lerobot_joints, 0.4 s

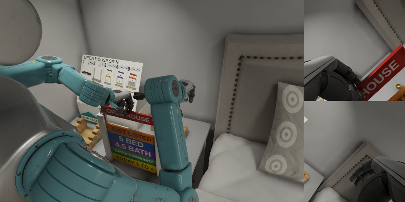R joints 35 12 -18 133 10 -105 20, 476 -157 1181, 32 4 -95, 94 12 32, 49, tips 15 15 124, 24 78 125, 7 78 126. L joints 77 25 -92 124 25 -108 104, 440 84 1080, 22 6 -97, -95 -23 -23, 3, tips 15 -38 124, 23 -56 125, 6 -56 125. Torso joints 427. Base. Camera -51 -478 1613, 63 55 -55, 63 -78 -6
{"right_j1.pos": 35.1, "right_j2.pos": 12.4, "right_j3.pos": -18.1, "right_j4.pos": 133.4, "right_j5.pos": 9.6, "right_j6.pos": -104.8, "right_j7.pos": 19.9, "right_grip.pos": 51, "right_thumb_x.pos": 14.6, "right_thumb_y.pos": 14.7, "right_thumb_z.pos": 124.2, "right_index_x.pos": 23.5, "right_index_y.pos": 78.1, "right_index_z.pos": 125.5, "right_middle_x.pos": 6.7, "right_middle_y.pos": 78.4, "right_middle_z.pos": 125.7, "left_j1.pos": 77.1, "left_j2.pos": 25.0, "left_j3.pos": -91.8, "left_j4.pos": 124.2, "left_j5.pos": 25.4, "left_j6.pos": -108.3, "left_j7.pos": 104.1, "left_grip.pos": 4, "left_thumb_x.pos": 14.9, "left_thumb_y.pos": -38.0, "left_thumb_z.pos": 124.3, "left_index_x.pos": 23.5, "left_index_y.pos": -56.3, "left_index_z.pos": 124.9, "left_middle_x.pos": 6.1, "left_middle_y.pos": -56.5, "left_middle_z.pos": 125.1, "t1.pos": 427.3, "forward.pos": 0.0, "left.pos": 0.0, "turn_left.pos": 0.0}

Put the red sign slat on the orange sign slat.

{"right_j1.pos": 35.1, "right_j2.pos": 12.5, "right_j3.pos": -18.2, "right_j4.pos": 133.4, "right_j5.pos": 9.6, "right_j6.pos": -104.7, "right_j7.pos": 19.9, "right_grip.pos": 51, "right_thumb_x.pos": 14.7, "right_thumb_y.pos": 14.7, "right_thumb_z.pos": 124.2, "right_index_x.pos": 23.3, "right_index_y.pos": 78.5, "right_index_z.pos": 125.4, "right_middle_x.pos": 6.7, "right_middle_y.pos": 78.5, "right_middle_z.pos": 125.6, "left_j1.pos": 75.9, "left_j2.pos": 25.2, "left_j3.pos": -93.1, "left_j4.pos": 123.4, "left_j5.pos": 24.0, "left_j6.pos": -106.9, "left_j7.pos": 104.7, "left_grip.pos": 0, "left_thumb_x.pos": 16.9, "left_thumb_y.pos": -53.3, "left_thumb_z.pos": 118.8, "left_index_x.pos": 22.8, "left_index_y.pos": -50.1, "left_index_z.pos": 123.1, "left_middle_x.pos": 5.7, "left_middle_y.pos": -50.8, "left_middle_z.pos": 122.6, "t1.pos": 427.5, "forward.pos": 0.0, "left.pos": 0.1, "turn_left.pos": 0.0}
